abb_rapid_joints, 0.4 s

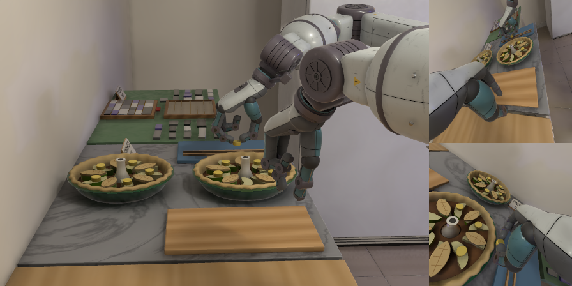R joints 141 71 -108 126 59 -66 65, 684 -304 72, 0 -1 -100, 100 -3 0, 4, tips 24 39 133, 27 73 135, 9 55 85. L joints 146 65 -105 121 104 -52 -7, 637 180 146, 0 0 -100, -49 87 0, 14, tips 21 -34 153, 23 -83 155, 8 -54 93. Torso joints 291. Camera 826 1078 513, -6 -95 -30, -100 6 0
T_ROB_R: MoveAbsJ [141.4,71.1,-108.4,125.8,59.0,-65.8,64.6], vmax, fine, tool0;
T_ROB_R: g_MoveTo 4.4;
T_ROB_R: Set_thumb [24.3,38.8,133.4];
T_ROB_R: Set_index [27.4,72.8,135.4];
T_ROB_R: Set_middle [9.0,54.5,84.9];
T_ROB_L: MoveAbsJ [146.1,65.4,-104.7,121.5,103.7,-52.3,-7.2], vmax, fine, tool0;
T_ROB_L: g_MoveTo 13.9;
T_ROB_L: Set_thumb [21.1,-34.1,153.1];
T_ROB_L: Set_index [22.7,-82.8,155.1];
T_ROB_L: Set_middle [8.5,-54.0,92.9];
Set_torso [290.5];

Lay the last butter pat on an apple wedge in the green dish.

T_ROB_R: MoveAbsJ [141.6,57.6,-106.3,128.4,58.8,-72.5,78.1], vmax, fine, tool0;
T_ROB_R: g_MoveTo 0.0;
T_ROB_R: Set_thumb [24.0,42.7,131.9];
T_ROB_R: Set_index [27.8,69.9,134.1];
T_ROB_R: Set_middle [8.9,54.5,85.1];
T_ROB_L: MoveAbsJ [146.2,65.5,-104.6,121.5,103.8,-52.3,-7.3], vmax, fine, tool0;
T_ROB_L: g_MoveTo 14.2;
T_ROB_L: Set_thumb [20.9,-34.2,153.2];
T_ROB_L: Set_index [22.5,-82.6,155.0];
T_ROB_L: Set_middle [8.4,-54.1,93.1];
